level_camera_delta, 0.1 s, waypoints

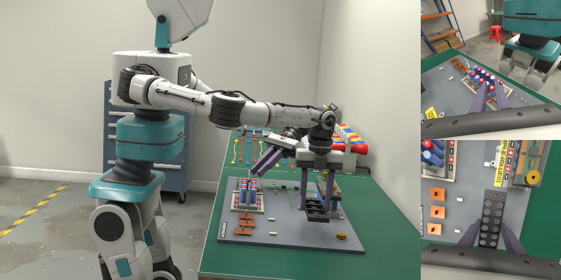R 330 468 1473, 1 100 0, 100 -1 -7, 58. L 187 445 1764, -64 57 -52, -65 -5 76, 21. Base. Camera 554, 1 19 98, 100 -5 0

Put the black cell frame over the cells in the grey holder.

R460461553501501500493 L502460513511478493500 B500500500
